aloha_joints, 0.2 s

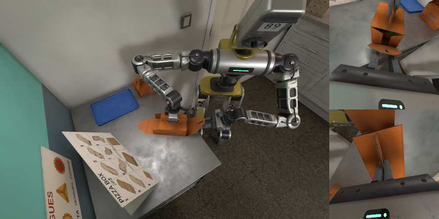R joints 68 86 -72 133 86 -88 -44, 299 -322 945, 0 0 -100, 100 2 0, 4. L joints 45 17 -74 115 -127 51 -3, 297 -158 924, 2 -82 -57, -100 -2 0, 26. Torso joints 419. Base. Camera 723 -297 1696, -55 -9 -83, -11 99 -4
[0.792, 0.296, -1.294, 2.013, -2.209, 0.896, -0.057, 0.24, 1.192, 1.503, -1.261, 2.326, 1.504, -1.541, -0.771, 0.03, 0.419, 0.000, 0.000, 0.000]

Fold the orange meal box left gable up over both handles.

[0.778, 0.221, -1.281, 1.961, -2.230, 0.844, -0.061, 0.24, 1.189, 1.503, -1.264, 2.325, 1.503, -1.538, -0.770, 0.05, 0.419, 0.000, 0.000, 0.000]
